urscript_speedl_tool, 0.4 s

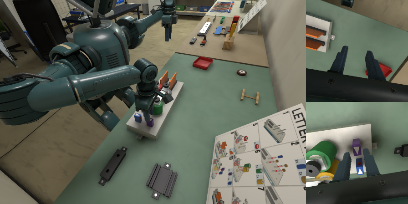R -37 434 366, -1 100 -1, -35 -1 -94, 27. L 76 299 839, 1 100 0, 36 0 93, 37. Base. Camera 542, -3 70 71, 100 5 0

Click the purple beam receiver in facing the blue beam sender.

speedl(in_tool([-0.026, 0.010, -0.060, 0.00, 0.01, -1.24]), a=5) # right
rq_move(193) # right
speedl(in_tool([0.000, 0.000, 0.000, 0.00, 0.00, 0.00]), a=5) # left
rq_move(169) # left
set_base([0.000, 0.000, 0.000])
